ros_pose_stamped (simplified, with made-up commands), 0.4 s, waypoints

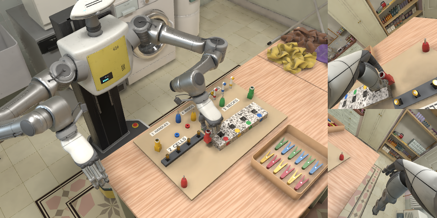R 567 -405 249, 0 0 -100, 100 -8 0, 104, tips 9 -10 133, 25 112 135, 7 113 135, -11 113 131. L 685 47 115, 1 0 -100, -100 4 -1, 8, tips 16 -33 134, 17 -66 135, 7 -48 74, -11 -44 66. Base. Camera 1128 -572 1076, -51 45 -73, 70 71 -6
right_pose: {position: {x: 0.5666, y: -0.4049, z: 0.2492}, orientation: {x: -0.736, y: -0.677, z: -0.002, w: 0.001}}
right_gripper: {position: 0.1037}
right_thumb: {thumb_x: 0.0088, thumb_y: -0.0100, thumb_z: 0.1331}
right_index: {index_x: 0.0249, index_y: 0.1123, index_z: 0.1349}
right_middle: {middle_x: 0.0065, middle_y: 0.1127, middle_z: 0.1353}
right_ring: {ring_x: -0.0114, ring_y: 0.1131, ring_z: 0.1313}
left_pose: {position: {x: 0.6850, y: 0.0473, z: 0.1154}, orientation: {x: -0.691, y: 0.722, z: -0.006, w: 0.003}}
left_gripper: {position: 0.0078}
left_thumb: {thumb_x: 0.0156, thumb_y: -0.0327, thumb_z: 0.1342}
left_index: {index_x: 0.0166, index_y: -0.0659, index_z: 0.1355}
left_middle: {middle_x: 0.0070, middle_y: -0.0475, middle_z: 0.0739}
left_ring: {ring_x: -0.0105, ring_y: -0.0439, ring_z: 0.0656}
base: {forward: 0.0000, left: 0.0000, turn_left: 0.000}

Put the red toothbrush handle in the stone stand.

right_pose: {position: {x: 0.5667, y: -0.4049, z: 0.2492}, orientation: {x: -0.736, y: -0.677, z: -0.002, w: 0.001}}
left_pose: {position: {x: 0.6988, y: 0.1153, z: 0.1189}, orientation: {x: -0.690, y: 0.723, z: -0.007, w: 0.005}}
left_gripper: {position: 0.0000}
left_thumb: {thumb_x: 0.0164, thumb_y: -0.0470, thumb_z: 0.1299}
left_index: {index_x: 0.0185, index_y: -0.0522, index_z: 0.1306}
left_middle: {middle_x: 0.0071, middle_y: -0.0476, middle_z: 0.0690}
left_ring: {ring_x: -0.0105, ring_y: -0.0451, ring_z: 0.0616}
